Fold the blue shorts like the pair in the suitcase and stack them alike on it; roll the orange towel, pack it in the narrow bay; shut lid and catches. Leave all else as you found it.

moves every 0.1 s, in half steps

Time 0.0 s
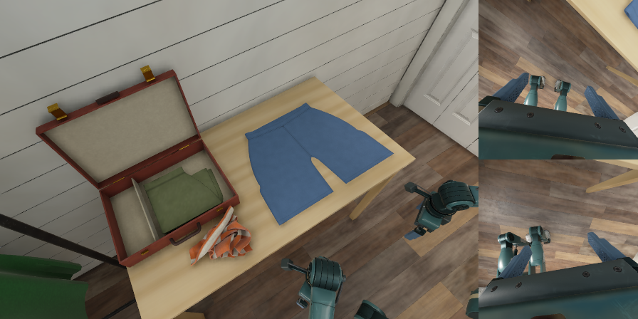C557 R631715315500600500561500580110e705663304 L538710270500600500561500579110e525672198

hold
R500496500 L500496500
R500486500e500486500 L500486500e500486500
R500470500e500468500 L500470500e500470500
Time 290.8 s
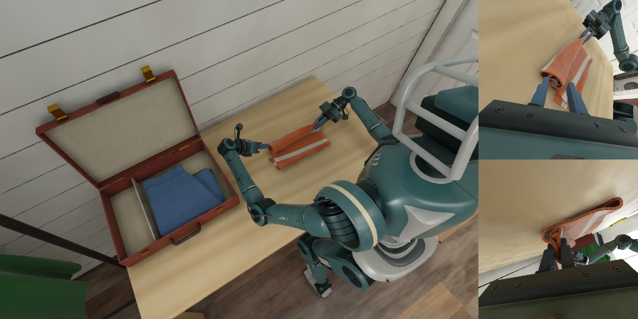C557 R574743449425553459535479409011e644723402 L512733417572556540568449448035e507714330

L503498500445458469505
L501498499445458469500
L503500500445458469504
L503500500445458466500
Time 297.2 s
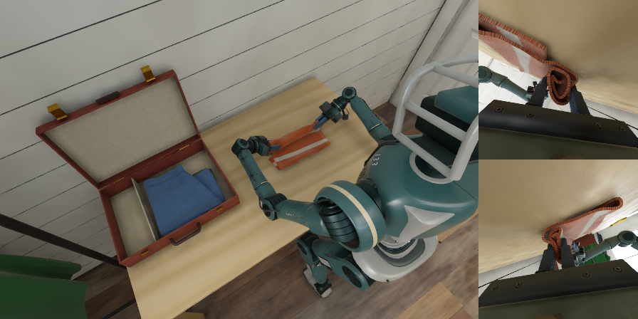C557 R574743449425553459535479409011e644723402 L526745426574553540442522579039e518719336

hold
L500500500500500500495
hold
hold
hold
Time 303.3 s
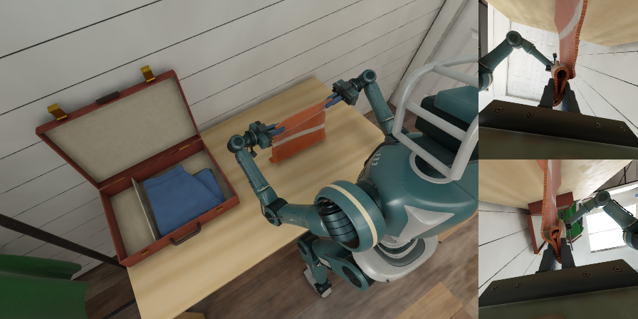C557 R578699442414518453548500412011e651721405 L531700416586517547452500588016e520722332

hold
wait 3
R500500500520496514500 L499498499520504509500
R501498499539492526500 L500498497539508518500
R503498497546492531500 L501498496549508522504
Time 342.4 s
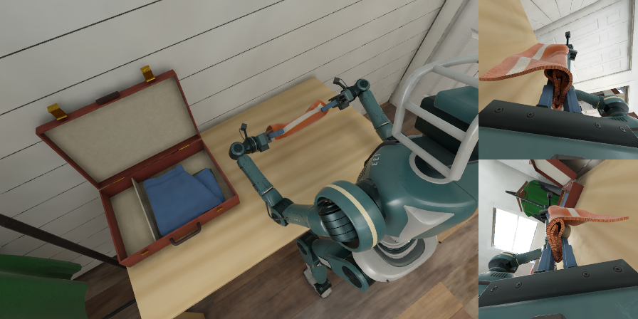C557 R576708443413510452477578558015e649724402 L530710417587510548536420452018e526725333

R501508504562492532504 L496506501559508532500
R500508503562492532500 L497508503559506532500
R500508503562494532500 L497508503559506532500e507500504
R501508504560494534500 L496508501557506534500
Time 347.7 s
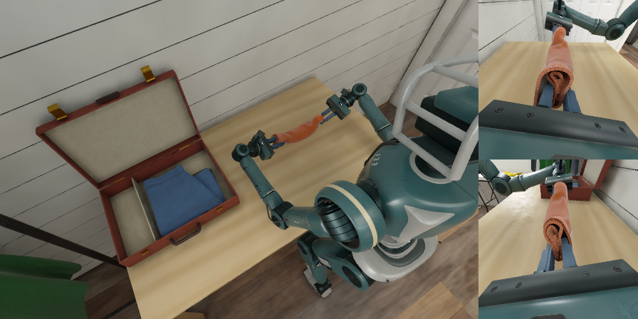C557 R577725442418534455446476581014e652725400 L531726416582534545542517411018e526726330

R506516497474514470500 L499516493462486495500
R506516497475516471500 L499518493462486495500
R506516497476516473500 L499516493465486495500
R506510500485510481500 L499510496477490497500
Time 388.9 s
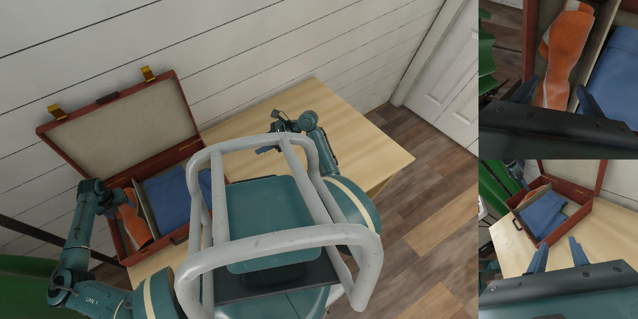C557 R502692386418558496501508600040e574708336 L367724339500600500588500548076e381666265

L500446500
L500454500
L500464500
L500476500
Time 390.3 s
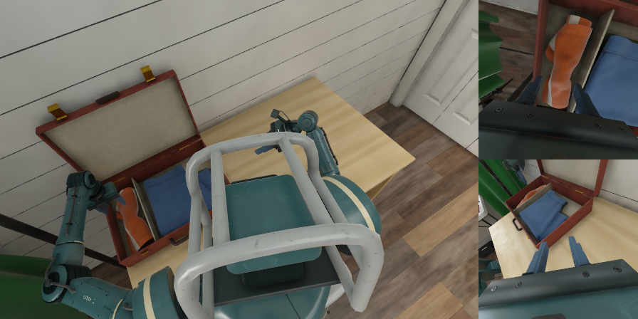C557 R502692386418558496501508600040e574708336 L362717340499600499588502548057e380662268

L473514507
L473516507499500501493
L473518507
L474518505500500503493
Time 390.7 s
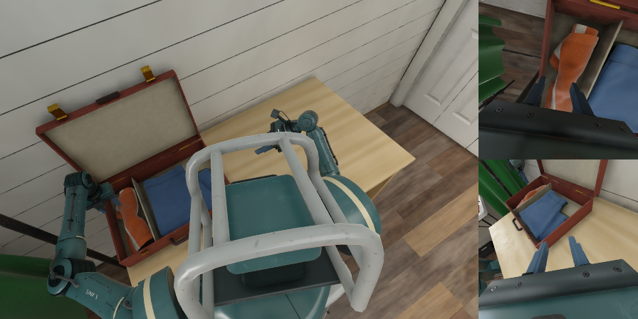C557 R502692386418558496501508600040e574708336 L356721342498600499588503548043e382662271

L476518504500500503500
L479520504499500504493
L483522505
L487522504499500501493
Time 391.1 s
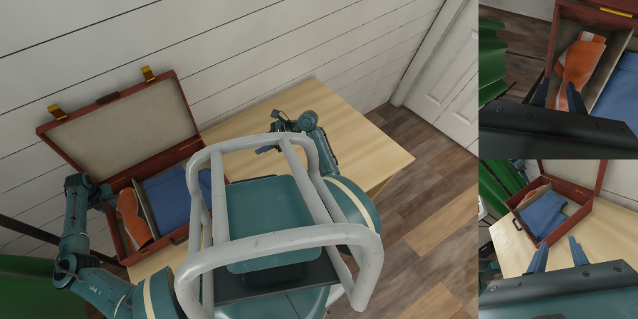C557 R502692386418558496501508600040e574708336 L352725343496600498588505548029e383663275

L491526503
L493530501500500500493
L497534500
L499536501501500501493
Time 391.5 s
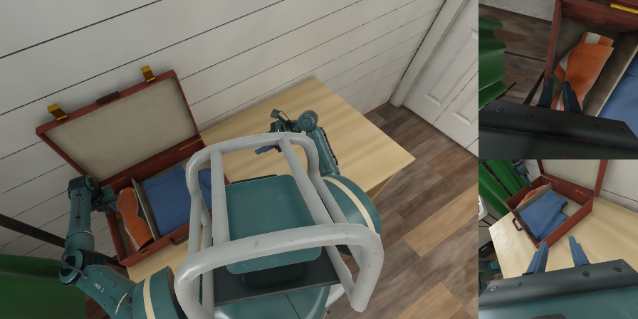C557 R502692386418558496501508600040e574708336 L351732343496600498588505548015e385665277

L499536501
L497536500499500501495
L499532501
L499528501500500500497
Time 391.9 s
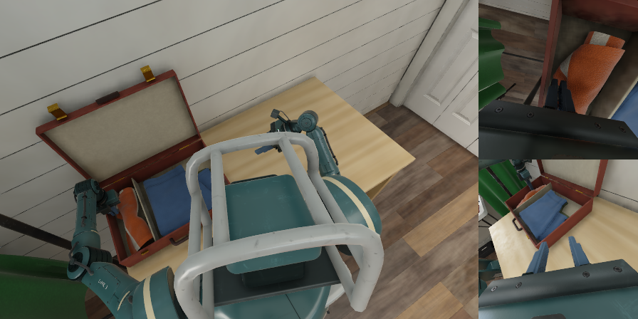C557 R502692386418558496501508600040e574708336 L351739343495600497588505548000e387668279

L500526500
L499526499
L500524500
L500522500
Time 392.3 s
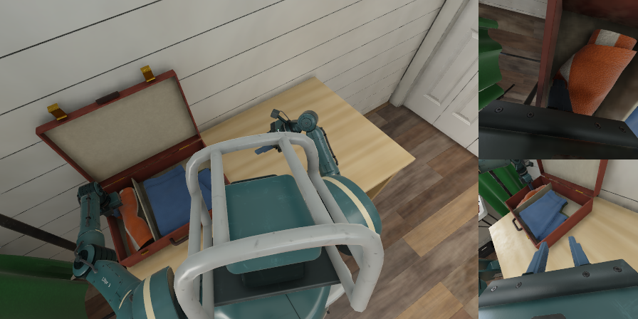C557 R502692386418558496501508600040e574708336 L351744343496600497588505548000e389670281

L499520501
L499518501
L500516500
L500514500
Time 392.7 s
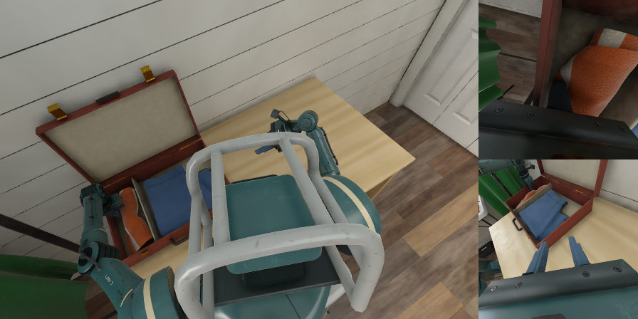C557 R502692386418558496501508600040e574708336 L350747343495600498588505548000e390672283

hold
L500510500
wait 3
L499508501501500501500
L497508503506500503500
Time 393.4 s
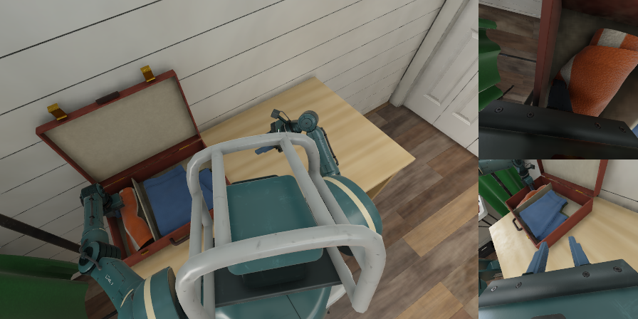C557 R502692386418558496501508600040e574708336 L350747344495600498588505548000e391672283

L496506504506500503500
L496504507506500503500
L494504511506500503500
L494504511507502504500
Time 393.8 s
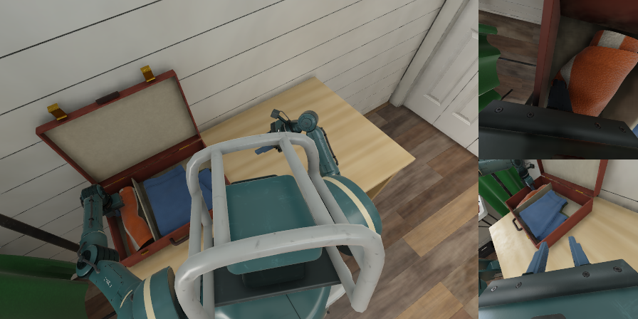C557 R502692386418558496501508600040e574708336 L349747345493600503587505548000e390672281

L491504514507502504500
L490504515507500504500
L488504520510500504500
L488504520510500504500
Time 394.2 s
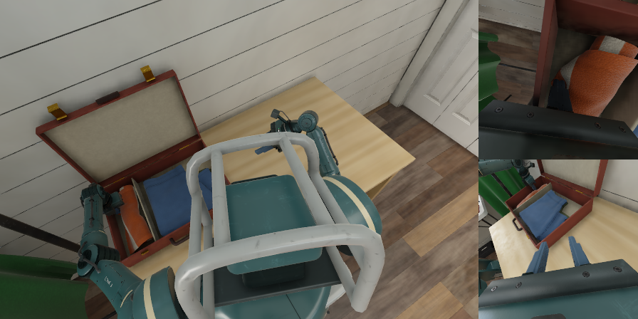C557 R502692386418558496501508600040e574708336 L347747349489599509588505548000e390672282

L488504520507500504500
L488502522507500504500
L487502524508500506500
L487502521508502506500
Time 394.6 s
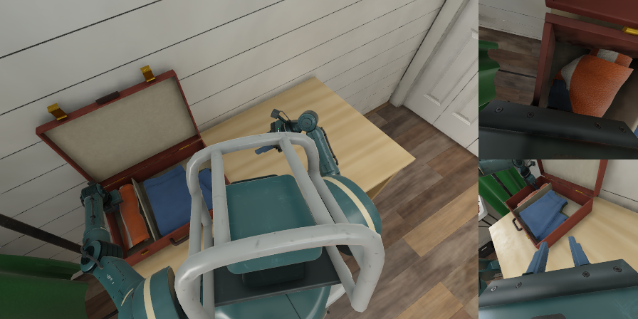C557 R502692386418558496501508600040e574708336 L345747353486598514587505548000e392672285

L488502520507502504500
L487502518507500504500
L490502518510500504500
L490502515510500504500
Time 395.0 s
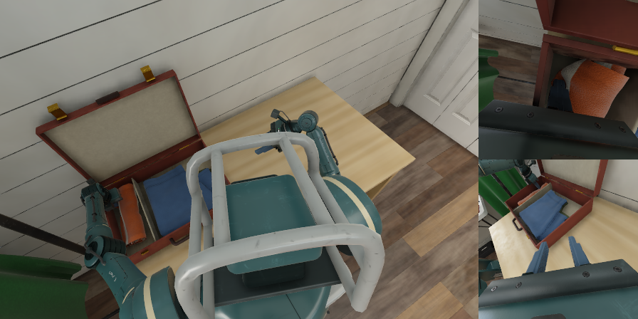C557 R502692386418558496501508600040e574708336 L343747357483597520588505548000e393672287

L491502511507500504500
L496500510507500504500
L497494506
L497484503
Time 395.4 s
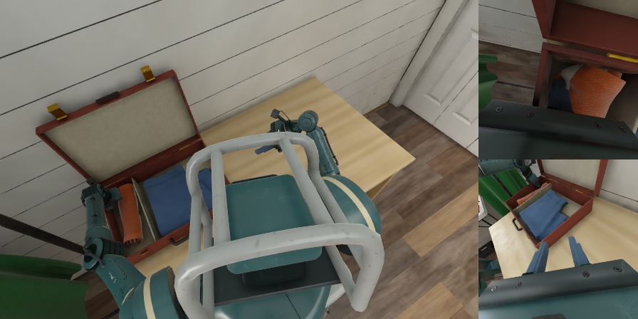C557 R502692386418558496501508600040e574708336 L342746359481595524588505548000e393673286

L499474501e485486487
L500464500
L503458497
L509452494
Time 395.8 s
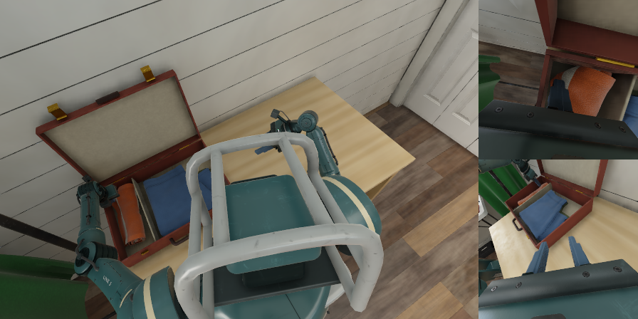C557 R502692386418558496501508600040e574708336 L342739359481595524588505548000e389670282

L514446489
L519438485
L523434483
L526434481
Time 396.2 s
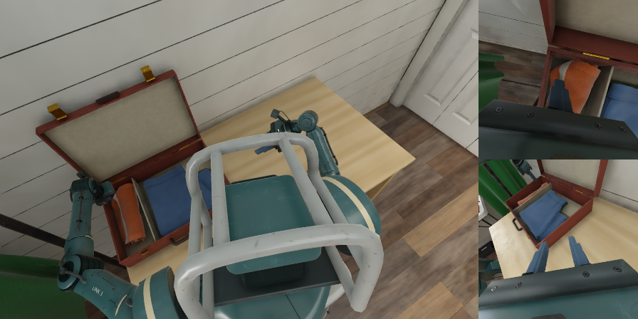C557 R502692386418558496500508600040e574708336 L345727356481595525588505548000e383666273

L527438482
L524444482e484476469
L520454486e488478476
L514466489
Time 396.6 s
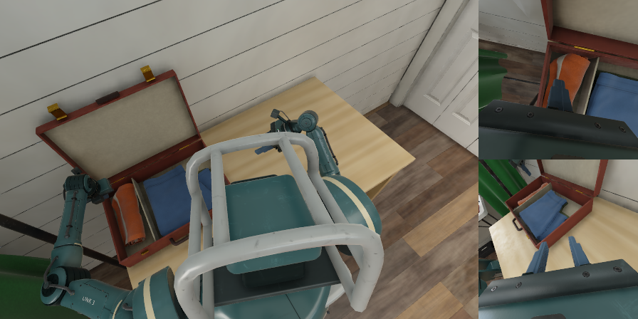C557 R502692386418558496500508600040e574708336 L350715352480595525588506548000e380662266

L509480494
hold
hold
hold
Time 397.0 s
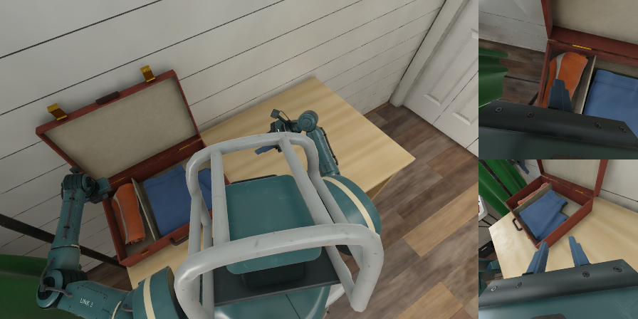C557 R502692386418558496501508600040e574708336 L352712351481595524588505548000e379661265

L506486506504500501509
L510470513510500504515
L514456517513500504500
L517452517513500504516
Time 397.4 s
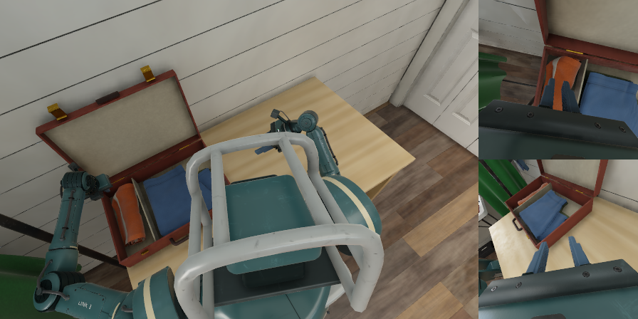C557 R502692386418558496501508600040e574708336 L354705354478593531587504548019e379660263

L519446520510500504500
L521442522510500504507
L522438523510500504500
L522436523511500506508
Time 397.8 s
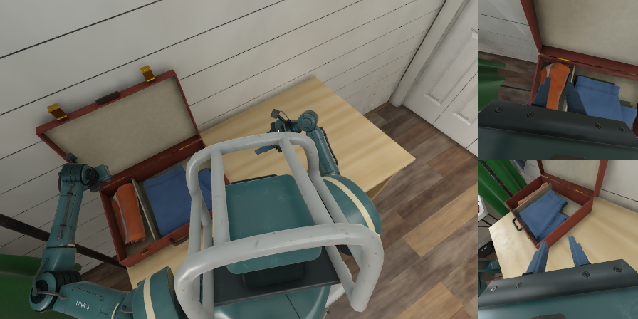C557 R502692386418558496501508600040e574708336 L358693358475589537587504549034e378657264

L524432524513500504500
L524434524511500503507e498476513
L525434526510500504500
L526434527511500506508
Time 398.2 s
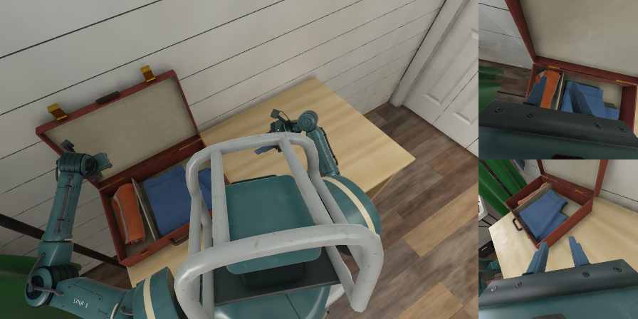C557 R502692386418558496501508600040e574708336 L363679364472585545587503549049e378653266

L525436526511500506500
L522440526510500504507
L524444527511500503500
L522448529511500503506
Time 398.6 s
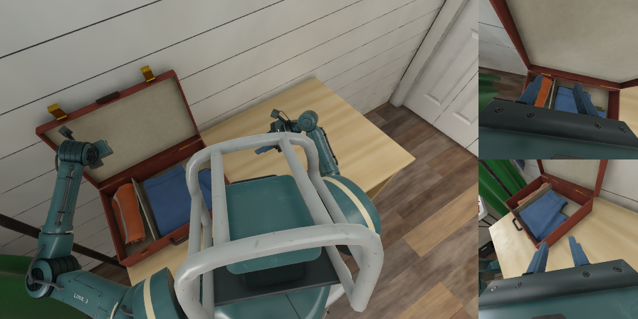C557 R502692386418558496501508600040e574708336 L368666369469580551587502549064e379650271

L522450529511500506500
L521454530511500506505
L521456536511500506500
L519456540510500504506
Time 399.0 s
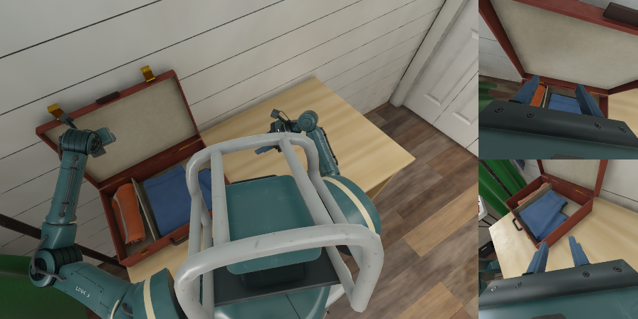C557 R502692386418558496501508600040e574708336 L373657376466575557587501550075e380647276

L520454541508500506500
L519454543508500506505
L519456546511500506500
L519458546511500506506
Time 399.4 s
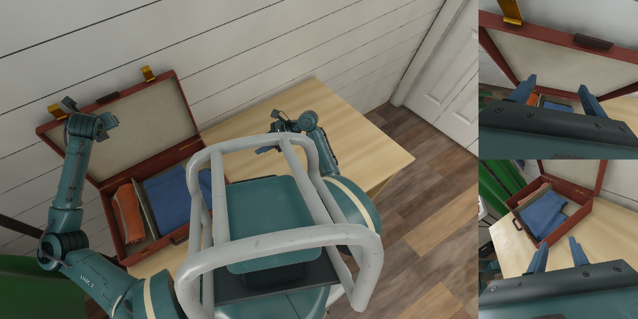C557 R502692386418558496501508600040e574708336 L377647385463569562587501550086e384643284

L519460546511500506500e521478533
L518462544510500504505e521478533
L515462541511500506500e519482529
L513468540511500506506e518484524
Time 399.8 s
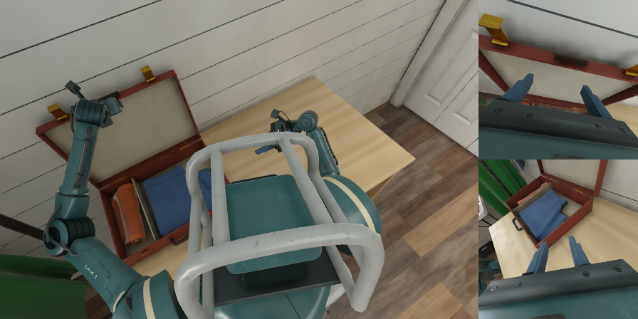C557 R502692386418558496501508600040e574708336 L380639395461563567587501550097e389639291

L512470536511502506500e515484521
L511474531510502504505e517492523
L508476526510500504500e512494516
L507482521510500504500
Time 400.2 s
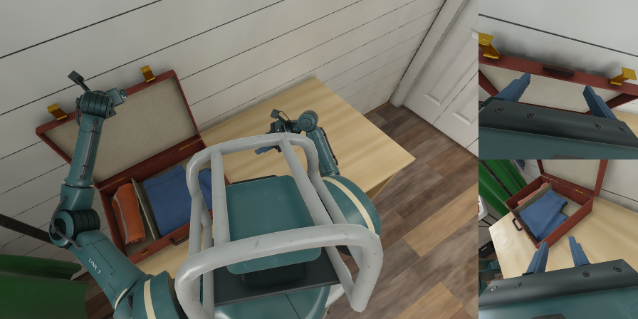C557 R502692386418558496501508600040e574708336 L382634401459556572587500549104e392637296

L504488513507500504500
hold
hold
hold
L494506506
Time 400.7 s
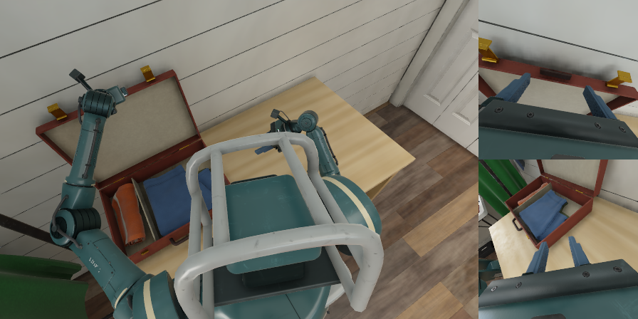C557 R502692386418558496501508600040e574708336 L383633402458554573587500549104e392637296

L490512513
L486516520
L484518524500500500497
L481520527
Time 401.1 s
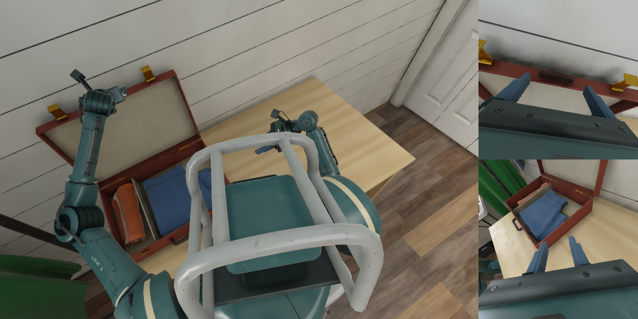C557 R502692386418558496501508600040e574708336 L380636406459554573587500549103e394637298

L481520527
L481518524
L484516521
L490512515
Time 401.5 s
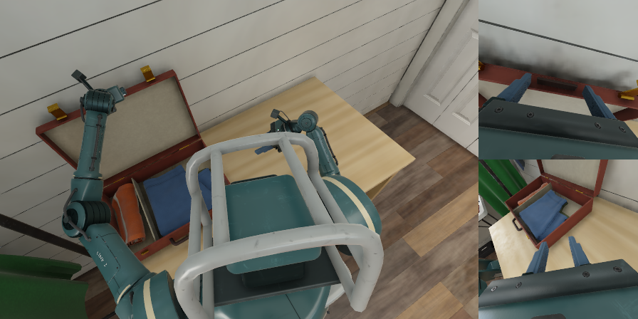C557 R502692386418558496501508600040e574708336 L376640411459554573587500549101e397638301

L493508510
L497504506
hold
hold
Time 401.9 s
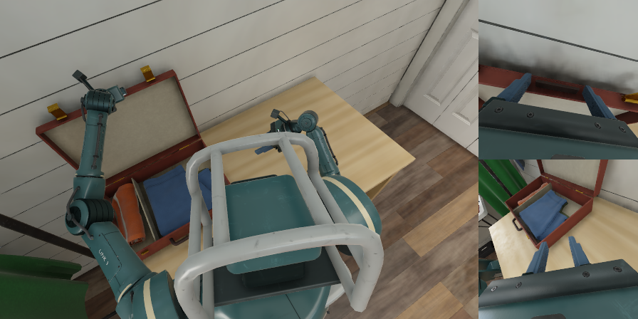C557 R502692386418558496501508600040e574708336 L375641412459554573587500549101e398638302

L500500500500500500460
L500500500500500500460
L500500500500500500462
hold
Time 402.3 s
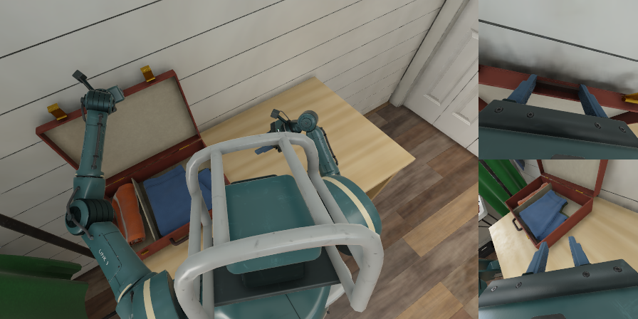C557 R502692386418558496501508600040e574708336 L375641412458554573587500549080e398638302

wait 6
L503498500
hold
hold
L509498489
L513496479
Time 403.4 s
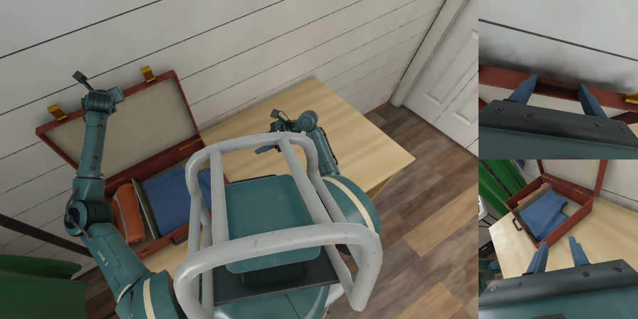C557 R502692386418558496501508600040e574708336 L376641411458553574587500549080e397639302

L519494468
L520496464
L525496459
L525498457
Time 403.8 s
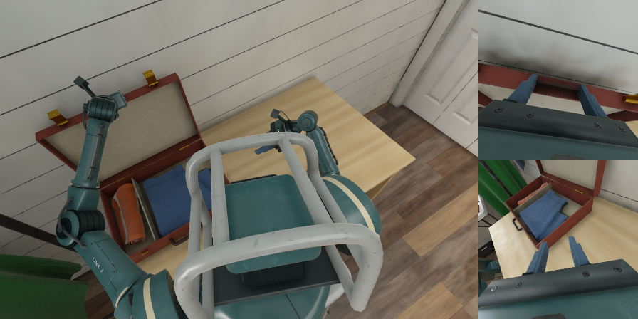C557 R502692386418558496501508600040e574708336 L380640404458553573587500550080e392641297

L528500454
L526502452e475502466
L528504451
L528506451
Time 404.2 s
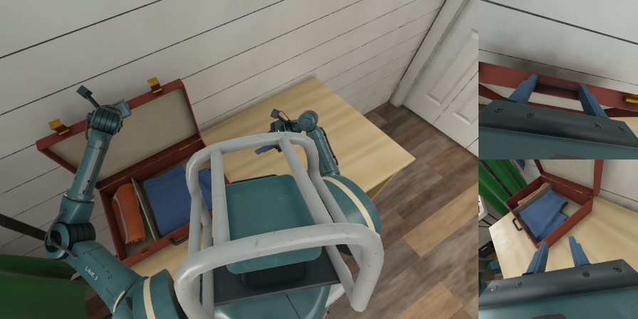C557 R502692386418558496500508600040e574708336 L386640394458553574587500550080e387642290

L528508451499502499500
L528510451
L528512451
L526514452
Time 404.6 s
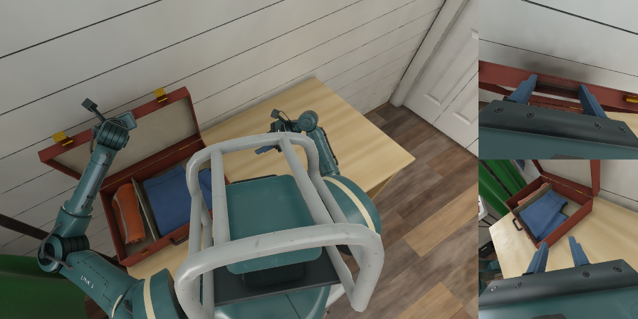C557 R502692386418558496500508600040e574708336 L392642383457552574587500550080e384645283

L525514457
L523516458
L520516464
L518516466e492500480
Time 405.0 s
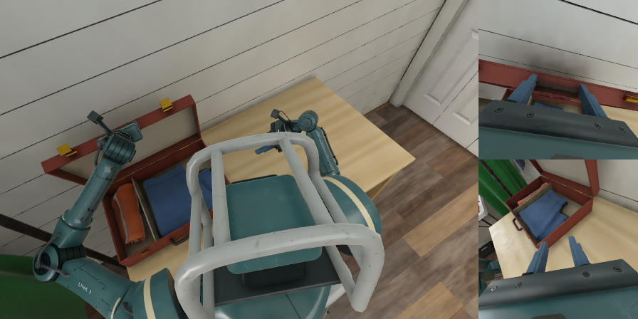C557 R502692386418558496500508600040e574708336 L397644375457552574587500550080e382647279

L516514471
L513514476
L506508486
hold
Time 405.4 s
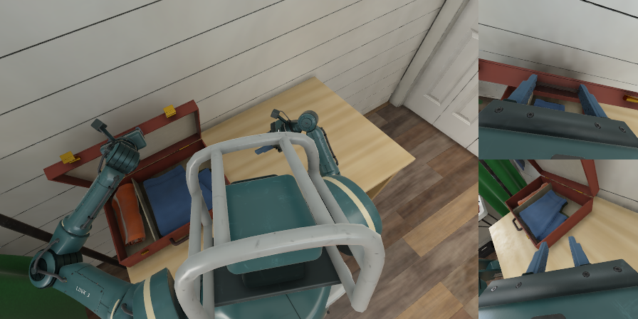C557 R502692386418558496501508600040e574708336 L399646371457552574587500550080e380647276

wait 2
L499502501
L497502503499500499500 B499500500
L494502506 B497500500
L494502508 B496500500
